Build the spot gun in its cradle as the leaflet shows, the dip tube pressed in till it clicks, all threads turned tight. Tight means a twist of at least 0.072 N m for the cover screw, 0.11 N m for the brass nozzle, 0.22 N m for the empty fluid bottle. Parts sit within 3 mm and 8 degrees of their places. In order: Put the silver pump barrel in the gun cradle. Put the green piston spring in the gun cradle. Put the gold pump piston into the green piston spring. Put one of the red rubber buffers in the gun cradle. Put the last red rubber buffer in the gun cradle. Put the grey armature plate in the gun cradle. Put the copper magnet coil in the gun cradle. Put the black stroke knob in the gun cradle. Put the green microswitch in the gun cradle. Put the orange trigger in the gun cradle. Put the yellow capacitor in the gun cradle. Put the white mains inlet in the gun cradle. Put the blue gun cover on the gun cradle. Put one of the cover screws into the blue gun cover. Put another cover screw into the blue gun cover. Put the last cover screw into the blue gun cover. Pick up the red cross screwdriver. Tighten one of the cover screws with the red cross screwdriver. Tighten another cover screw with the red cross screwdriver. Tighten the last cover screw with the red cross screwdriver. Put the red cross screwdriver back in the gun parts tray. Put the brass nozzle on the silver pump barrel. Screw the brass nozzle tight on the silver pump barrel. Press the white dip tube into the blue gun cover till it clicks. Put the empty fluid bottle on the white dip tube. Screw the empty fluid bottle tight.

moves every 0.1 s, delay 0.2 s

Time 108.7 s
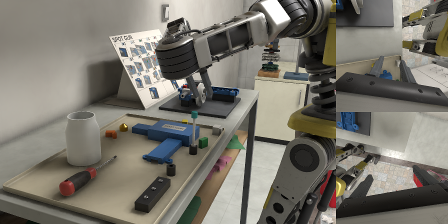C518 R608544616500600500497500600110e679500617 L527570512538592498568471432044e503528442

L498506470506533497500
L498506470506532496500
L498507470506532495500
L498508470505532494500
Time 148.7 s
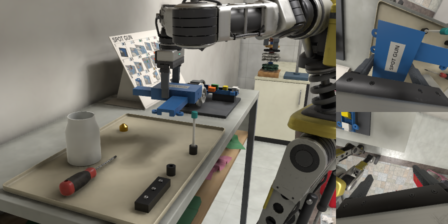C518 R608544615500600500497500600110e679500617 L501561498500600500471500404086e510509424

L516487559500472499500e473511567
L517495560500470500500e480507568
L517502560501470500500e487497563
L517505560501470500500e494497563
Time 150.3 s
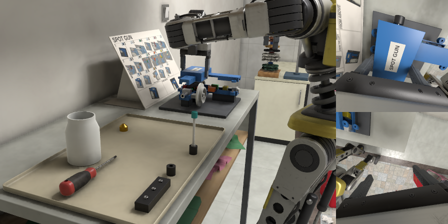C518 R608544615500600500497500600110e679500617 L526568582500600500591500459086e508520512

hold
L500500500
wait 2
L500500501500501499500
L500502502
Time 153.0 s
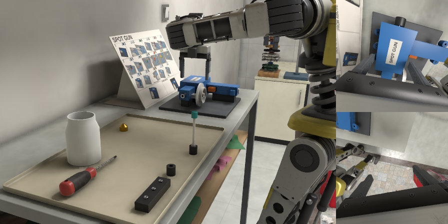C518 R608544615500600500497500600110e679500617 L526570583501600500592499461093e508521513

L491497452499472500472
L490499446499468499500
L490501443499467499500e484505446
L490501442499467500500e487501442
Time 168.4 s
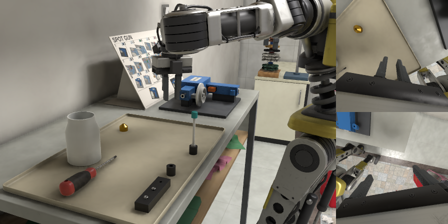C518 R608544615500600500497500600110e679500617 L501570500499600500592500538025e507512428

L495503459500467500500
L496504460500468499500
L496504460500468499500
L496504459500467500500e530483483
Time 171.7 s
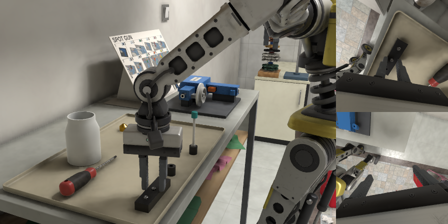C518 R608544616500600500497500600110e679500617 L490590408500600500401500516025e546490401

hold
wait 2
L500498500
L500496500
L500494501
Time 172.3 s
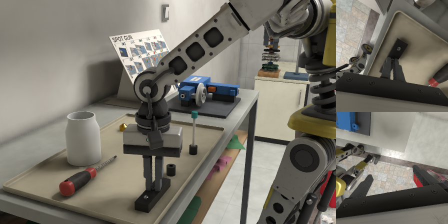C518 R608544615500600500497500600110e679500617 L490590408500600500401500516008e546490401

L500493501
L500491500
L500487500500501500500
L501479504500503500500e512495498
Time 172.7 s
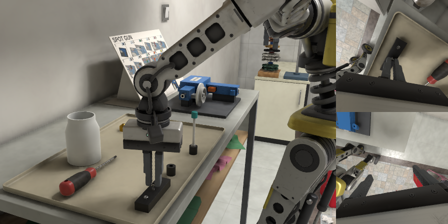C518 R608544615500600500497500600110e679500617 L490588409500600500401500516008e547489401

L502473511500508499500
L504475525500519499500
L505481539500528500500
L506485544500532500500
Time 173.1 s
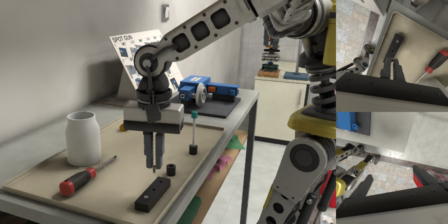C518 R608544615500600500497500600110e679500617 L491578412500600500403500525008e551486401

L506488545500533500500
L505490546501533500500
L506490545500533499500e488507501
L506491545500533499500
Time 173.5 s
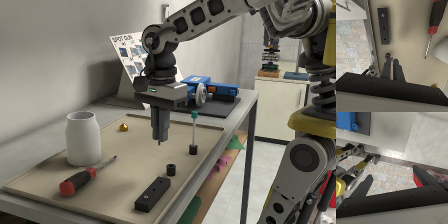C518 R608544615500600500497500600110e679500617 L494571432500600499427500568008e551484401

L506491545501533500500
L506492545501533500500
L506492545500533499500
L506493545500533499500
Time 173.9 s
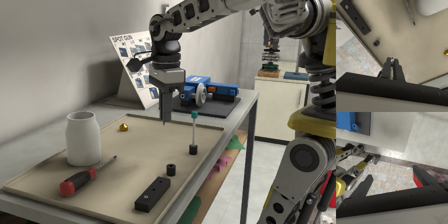C518 R608544615500600500497500600110e679500617 L497567452500600500470500595008e545487402

L505493545500532500500
L506493545501532500500
L506494545501533499500
L506494545500533500500
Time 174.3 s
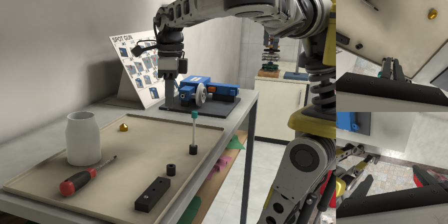C518 R608544615500600500497500600110e679500617 L499564472500600499520501598008e531493407

L505494545500533500500
L506495545500533500500
L506495545500532500500
L506495545501532500500e471523544
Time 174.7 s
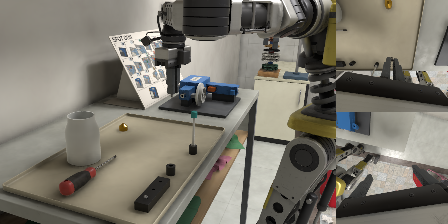C518 R608544615500600500497500600110e679500617 L502561492500600499566500575008e515505418

L506496546501533499500e474517548
L506496545500533499500
L506496545500533500500
L506497545501533500500
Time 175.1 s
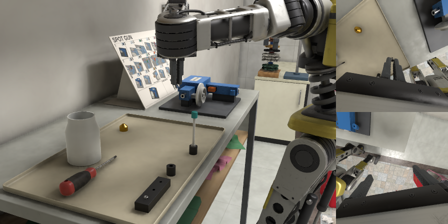C518 R608544615500600500497500600110e679501617 L505559512501600500594499534008e502516438

L506497545501533500500e490501546
L506498545500533500500e492495545
L506498545500533500500e496496547
L506498545501533500500e498490543
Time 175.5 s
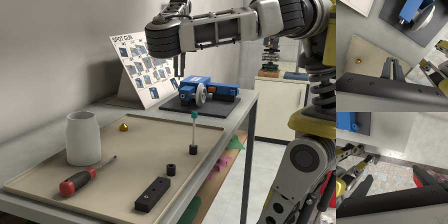C518 R608544615500600500497500600110e679500617 L508557532501600500599499484008e495519460

L506499545501533500500e501488542
L506500544501533500500
L506500545501533500500
L506501545501533500500
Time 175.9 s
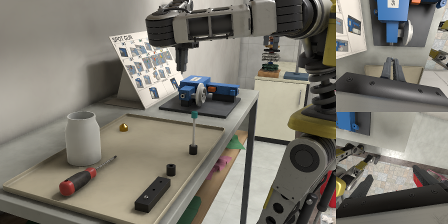C518 R608544615500600500497500600110e679500617 L511557552501600499578499438008e495515480

L506502545500533500500
L506504545500533500500
L506505545501533500500
L506507545501533500500
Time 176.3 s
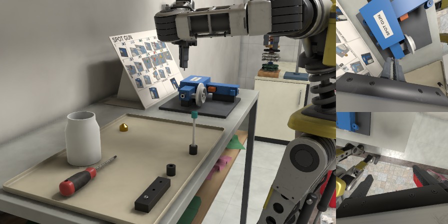C518 R608544615500600500497500600110e679500617 L514558572501600499538498407008e500514500

L506511544501533500500
L506516543501533500500
L505520541501530500500
L503521529501521500500
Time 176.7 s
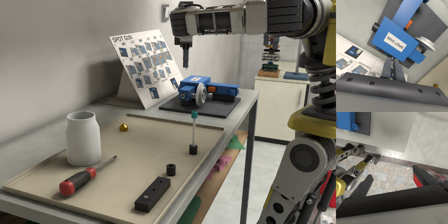C518 R608544615500600500497500600110e679500617 L517562591501600499488499401008e511513518

L501520515501511500500
L499515506501505500500
L500510503501503500500
L500505502
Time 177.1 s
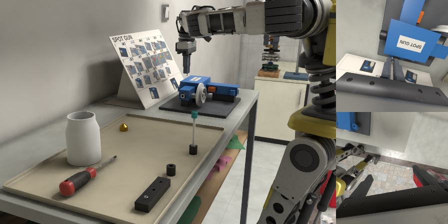C518 R608544616500600500497500600110e679500617 L519570602501600499462499408008e524514530

L500502501
hold
hold
hold
L500502500
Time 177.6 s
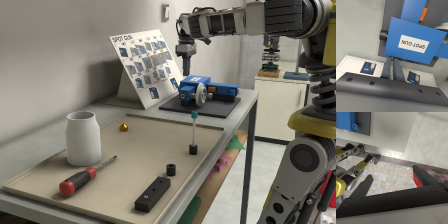C518 R608544615500600500497500600110e679500617 L519572603501600500460500408008e525516531

L499504500500500501500
L499506500
L500508500
L500508500
L500507500
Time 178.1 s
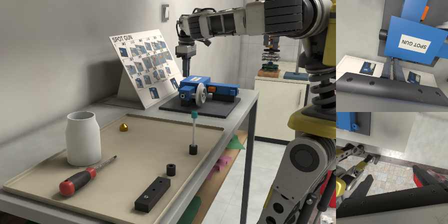C518 R608544615500600500497500600110e679500617 L519574603500600500460500408008e526516531

L500506500
L500505500
hold
hold
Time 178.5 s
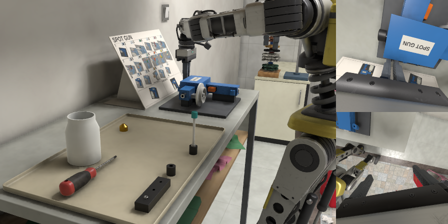C518 R608544615500600500497500600110e679500617 L519577603500600500460500408008e526518531

hold
L500501500
L500503500
L500504500
L500503500
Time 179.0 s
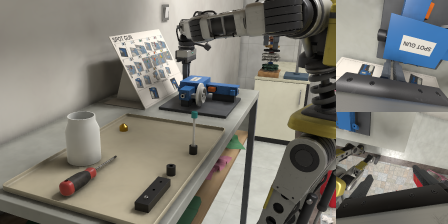C518 R608544615500600500497500600110e679500617 L519578603500600500460500408008e526518531

L500502500
hold
hold
L500501500
L500500500
L500499500
L500498500
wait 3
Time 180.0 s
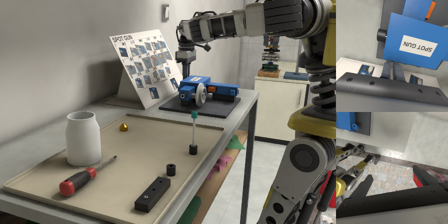C518 R608544616500600500497500600110e679500617 L519578603500600500460500408008e526519531

L500499500
L500502500500500500507
hold
hold
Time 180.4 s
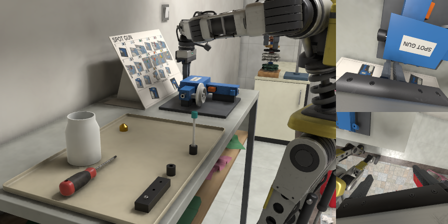C518 R608544615500600500497500600110e679500617 L519578603500600500460500408008e526519531

hold
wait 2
L500489500
L500477500
L499476498500498500500
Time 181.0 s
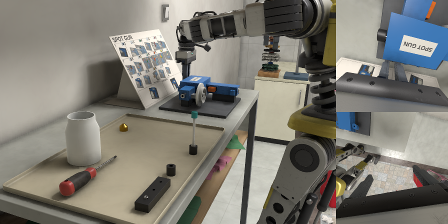C518 R608544616500600500497500600110e679500617 L519578603500600500460500408015e526519531

L499481494500496500510
L497487481500487500500
L494493466500477500500
L493497455500471499500e461507456
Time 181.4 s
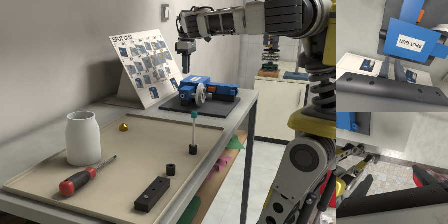C518 R608544616500600500497500600110e679500617 L518568601500600500465500406025e523515529

L493499451500468499500
L493500449499466500500
L493501449499466500500
L493501449500466499500
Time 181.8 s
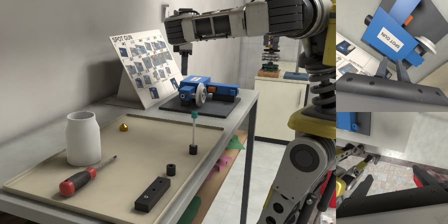C518 R608544615500600500497500600110e679500617 L515567581500600500509501400025e507518512

L493502450500466499500
L493502450499466500500
L493502449499466500500
L493502449499466499500e494499449
